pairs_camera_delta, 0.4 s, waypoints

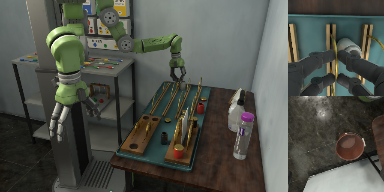R -207 90 766, 0 89 45, 61 -36 70, 126, tips 18 -74 147, 18 74 147, -18 74 147, -18 -74 147. L 224 -106 1598, 15 91 39, 93 0 -36, 0, tips 19 8 146, 18 -8 147, -18 -8 146, -18 8 146. Base. Camera 698, -1 -89 -45

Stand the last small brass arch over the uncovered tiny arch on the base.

R: position x=+0 y=+0 z=+0 index index_x=+0 index_y=+0 index_z=+0 middle middle_x=+0 middle_y=+0 middle_z=+0 | L: position x=-3 y=-72 z=-46 thumb thumb_x=+0 thumb_y=-3 thumb_z=-1 index index_x=+0 index_y=+5 index_z=-2 middle middle_x=+0 middle_y=+5 middle_z=-2 ring ring_x=+0 ring_y=-5 ring_z=-2 | base forward=+0 left=+0 turn_left=+0.0
